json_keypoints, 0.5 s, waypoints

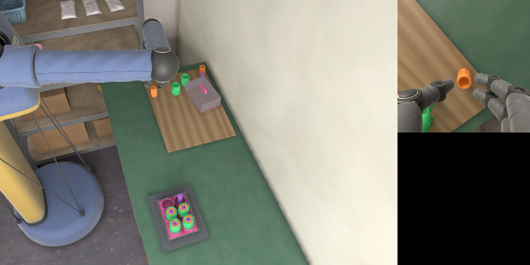R 693 8 952, 0 0 -100, -67 74 0, 36, tips 0 -30 176, 15 29 178, -15 29 178. Camera 334 -1280 2363, 26 53 -81, 92 -38 5
{"arm": {"points": [693.2, 7.7, 1072.0, 711.9, -13.2, 952.0, 674.0, 28.6, 952.0], "thumb": [0.0, -29.7, 176.4], "index": [15.2, 29.4, 177.6], "middle": [-15.2, 29.1, 177.9]}}

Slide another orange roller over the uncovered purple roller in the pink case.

{"arm": {"points": [692.6, 6.9, 1052.4, 711.5, -13.8, 932.4, 673.7, 27.9, 932.4], "thumb": [0.0, -30.0, 176.9], "index": [15.2, 28.2, 177.8], "middle": [-15.2, 28.4, 177.7]}}
